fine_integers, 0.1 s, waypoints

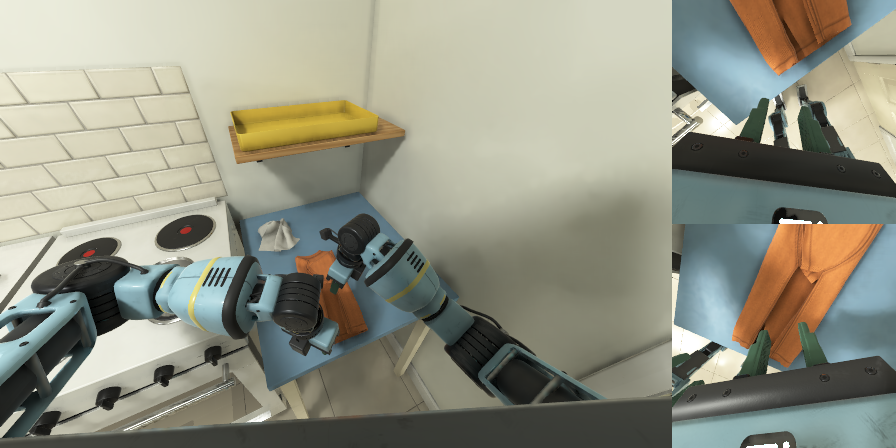R 467 -29 920, 9 20 -98, 84 -53 -4, 37. L 313 31 913, 8 -8 -99, -48 -88 3, 39. Base. Head -3 40. Camera 97 -4 1451, 76 -4 -65, -5 -100 0
46709,-2895,92017,-26236,-14377,-2612,3697,31341,3127,91270,29863,-7535,1445,3919,0,0,0,-496,7017

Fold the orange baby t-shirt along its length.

45943,-3478,91335,-25403,-15509,-2601,3697,31730,2924,90639,29546,-8726,1459,3919,44,-40,1,-496,7023
